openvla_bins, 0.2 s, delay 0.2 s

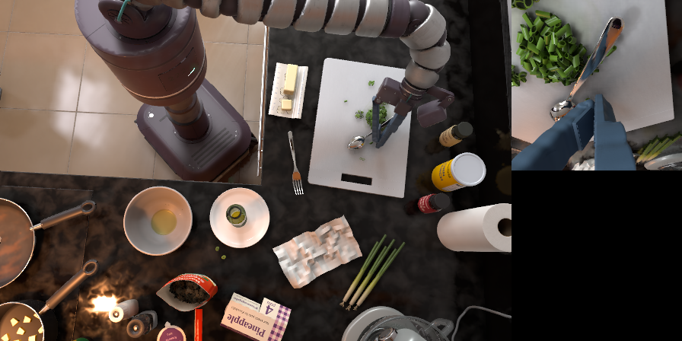R 354 -85 1147, -24 65 72, 90 42 -9, 0. Camera 1141, 0 -19 -98

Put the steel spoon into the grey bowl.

121 122 111 128 128 128 0
